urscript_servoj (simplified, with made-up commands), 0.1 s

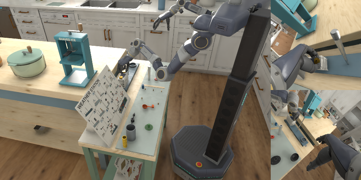R joints 41 74 -64 81 86 -68 -22, 584 -116 1118, 10 14 -99, 57 80 17, 96, tips 15 -12 123, 21 106 124, 4 106 125, -13 107 122, -28 104 102. L joints 26 39 -38 74 -10 -88 63, 590 316 918, 0 1 -100, -58 -82 0, 17, tips 17 -30 124, 24 -62 126, 6 -63 126, -10 -40 63, -21 -39 57. Torso joints 658. Base. Camera -356 1167 1705, 56 -57 -61, -73 -69 -2
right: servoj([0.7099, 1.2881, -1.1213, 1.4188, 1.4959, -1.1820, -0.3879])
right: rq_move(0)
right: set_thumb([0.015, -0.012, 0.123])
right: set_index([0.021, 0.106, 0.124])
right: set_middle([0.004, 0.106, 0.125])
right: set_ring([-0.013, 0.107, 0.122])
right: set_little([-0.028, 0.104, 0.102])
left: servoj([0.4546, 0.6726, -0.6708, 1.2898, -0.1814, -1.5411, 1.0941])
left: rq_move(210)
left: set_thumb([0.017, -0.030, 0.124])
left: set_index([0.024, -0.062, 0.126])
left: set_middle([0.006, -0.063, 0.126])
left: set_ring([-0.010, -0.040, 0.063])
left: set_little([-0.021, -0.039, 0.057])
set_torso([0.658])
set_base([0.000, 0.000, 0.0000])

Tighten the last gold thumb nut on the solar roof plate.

right: servoj([0.7102, 1.2873, -1.1221, 1.4195, 1.4947, -1.1813, -0.3877])
left: servoj([0.6308, 0.6110, -0.7240, 1.4031, 0.0319, -1.3334, 0.6263])
left: rq_move(250)
left: set_thumb([0.016, -0.049, 0.118])
left: set_index([0.023, -0.053, 0.123])
left: set_middle([0.006, -0.052, 0.121])
left: set_ring([-0.010, -0.040, 0.061])
left: set_little([-0.021, -0.040, 0.055])
set_base([0.000, 0.000, -0.0001])
